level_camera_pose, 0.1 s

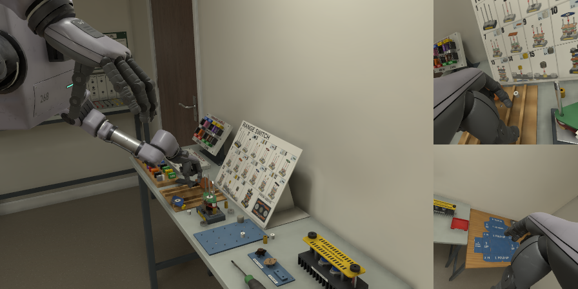R -163 153 599, 0 100 0, 99 0 -11, 96, tips 15 -12 123, 26 105 124, 5 106 125, -16 106 122, -40 102 103. L -114 662 1452, 14 99 -7, -53 1 -85, 18, tips 15 -22 125, 22 -68 126, 5 -44 74, -11 -40 66, -27 -38 59. Base. Camera 752, -1 33 94, 100 4 0
R459538400500600500599500489096t500500500i500500500m500500500r500500500l500500500 L471665613514599493447501415018t500500500i500500500m500500500r500500500l500500500 B500500500

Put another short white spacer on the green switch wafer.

L476668619509599495435503424015t500498500i500502500m500501500r500501500
